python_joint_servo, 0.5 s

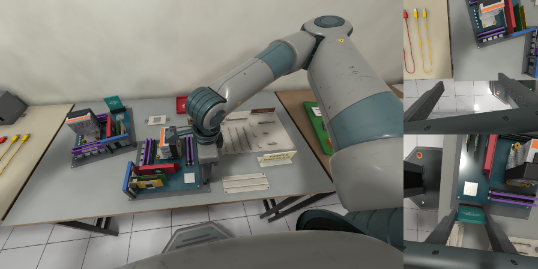R joints 97 24 -100 140 -91 81 31, 359 -73 90, 0 -1 -100, 100 -10 0, 65. L joints -3 116 14 114 -62 89 -151, 426 492 306, 0 0 -100, 3 -100 0, 128. Torso joints 626. Base. Head -12 52. Camera 128 -13 564, 60 -13 -79, -20 -98 0
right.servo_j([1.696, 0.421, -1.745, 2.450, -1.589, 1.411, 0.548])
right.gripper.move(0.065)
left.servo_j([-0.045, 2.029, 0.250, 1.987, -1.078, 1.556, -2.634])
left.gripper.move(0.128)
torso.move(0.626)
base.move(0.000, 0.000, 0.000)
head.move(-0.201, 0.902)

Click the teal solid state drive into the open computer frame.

right.servo_j([1.644, 0.418, -1.784, 2.442, -1.664, 1.410, 0.552])
right.gripper.move(0.054)
left.servo_j([-0.051, 2.032, 0.253, 1.983, -1.076, 1.553, -2.636])
